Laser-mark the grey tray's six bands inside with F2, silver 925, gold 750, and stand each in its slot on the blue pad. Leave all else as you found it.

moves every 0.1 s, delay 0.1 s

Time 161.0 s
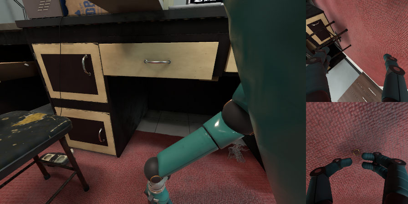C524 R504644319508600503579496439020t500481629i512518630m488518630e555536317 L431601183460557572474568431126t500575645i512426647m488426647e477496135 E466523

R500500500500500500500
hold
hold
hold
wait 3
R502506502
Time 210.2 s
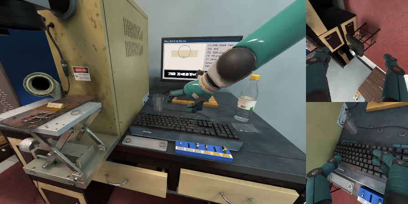C523 R527549357467572561593537506076t500452646i512546646m488546646e603459316 L437611180459557572474568431126t500575645i512426647m488426647e490515109 E466523

R475496489487514502500
R473498486488514501500
R472500484488514501500
R473501483487513501500
R475503482487513500500
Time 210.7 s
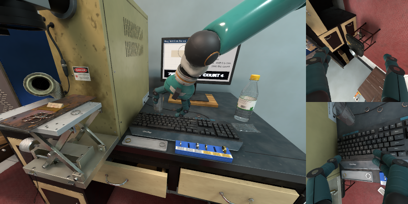C523 R514548350480584550589538473076t500452646i512546646m488546646e589459323 L437611180459557572474568431126t500575645i512426647m488426647e490515109 E466523

R477505482487514499500e467500510
R478506482487514499500
R480507483487513499500
R480508483487513499500
R481509482487513499500
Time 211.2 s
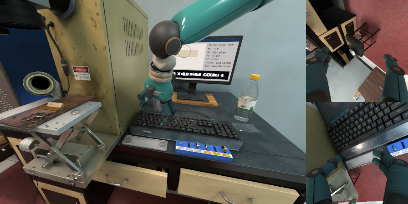C523 R495552338492594532578526443076t500452646i512546646m488546646e566462325 L430613178460557572473568432126t500575645i512426647m488426647e482517107 E466523

R481509482488513499500
R482509483488513499500
R482510483487513499500
R482513485488513499500
R482516488491511500500
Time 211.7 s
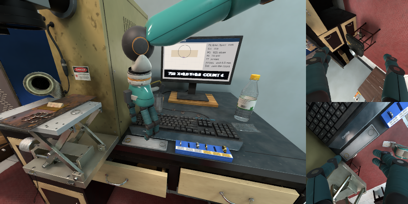C523 R486557328499599512562510422076t500452646i512546646m488546646e553467327 L430613178460557572473568432126t500575645i512426647m488426647e482517107 E466523

R486518494495506500500
R490517499
R495510501
R499503500
hold
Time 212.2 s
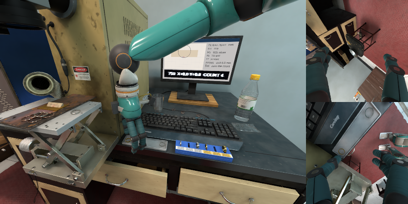C523 R478566324500600500552500414076t500452646i512546646m488546646e545474326 L430613178460557572473568431126t500575645i512426647m488426647e482517107 E466523

hold
hold
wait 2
R501505501
R502511501
R502515501e498506499
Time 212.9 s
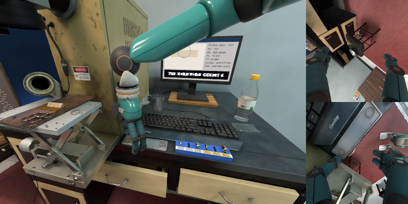C523 R485566326500600500552500415076t500452646i512546646m488546646e552473329 L437611180459557572474568431126t500575645i512426647m488426647e490515110 E466523

R501515501e497505499
R501511500
R501507500
R500503501
R500503500
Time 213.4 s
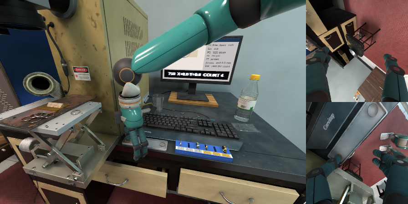C523 R486572327500600500552500415076t500452646i512546646m488546646e551476329 L437611180459557572474568431126t500575645i512426647m488426647e490515109 E466523

hold
R500501500
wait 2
R504500499
R508500498
R510500499
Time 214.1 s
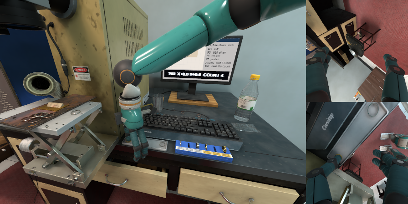C523 R486572327500600500552500415076t500452646i512546646m488546646e551477329 L437611180459557572474568431126t500575645i512426647m488426647e490515109 E466523

R510500499
R510500498
R511500498
R510500498
R510501498
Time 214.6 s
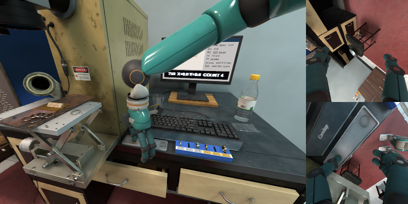C523 R491572326500600500552500415077t500452646i512546646m488546646e556476329 L437611180459557572474568431126t500575645i512426647m488426647e490515109 E466523

R510501499
R509500499
R510500498
R510500498
R509500498
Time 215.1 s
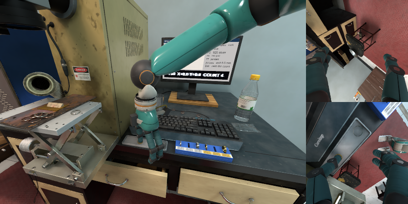C523 R497572325500600500552500415077t500452646i512546646m488546646e561475329 L437611180459557572474568431126t500575645i512426647m488426647e490515109 E466523

R509499499
R506494499
R502490500
R499492500
hold
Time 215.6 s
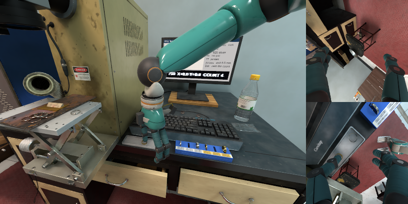C523 R501570324500600500552500415077t500452646i512546646m488546646e565473329 L437611180459557572474568431126t500575645i512426647m488426647e490515109 E466523

hold
hold
R497498503501494499500t500504498i500495496m500495496
R495497506502488498500t500509492i500488486m500487486
R493496507502485497500t500511487i500487485m500487485
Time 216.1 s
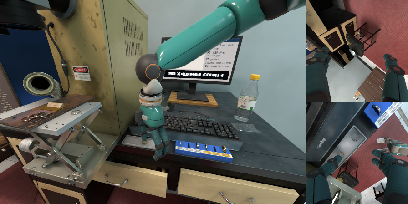C523 R500569325501600501555500417074t500453645i512544646m488544646e564472329 L437611180459557572474568431126t500575645i512426647m488426647e490515109 E466523

R492496508503483497500t500512486i500489489m500489489
R492496508503482497500t500510491i500490496m500490496e486494500
R493496508503482496500i500490499m500490499
R492495508504482497500t500503498i500488499m500489499
R493496507503482497500t500504500i500494500m500495500
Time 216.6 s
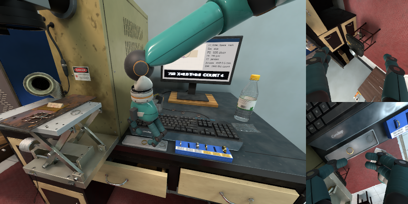C523 R496567329505600507579500439038t500470630i512525631m488525631e558470329 L437611180459557572474568431126t500575645i512426647m488426647e490515109 E466523

R493496507503484497500t500506500i500495500m500495500
R494497506502486497500t500507500
R497499504501492498500t500505500
Rt500504500
R500500500t500504500
